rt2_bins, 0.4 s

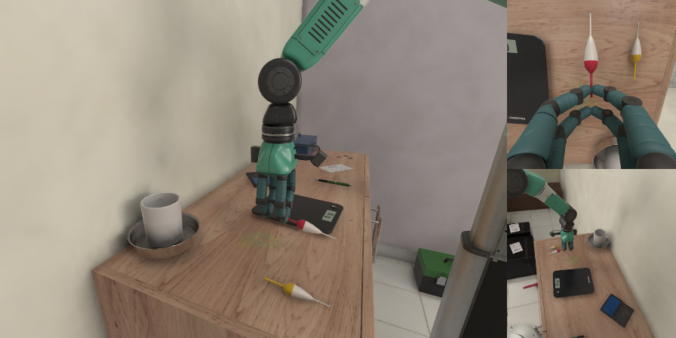R 371 -485 95, 1 3 -100, 98 18 1, 0, tips 18 -7 147, 18 8 147, -18 6 146, -18 -7 146. Camera 771 -276 337, -79 -53 -31, -56 83 1

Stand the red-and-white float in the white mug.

0 140 98 171 78 107 140 255 128 128 128 128 128 128 128 128 128 128 128 128
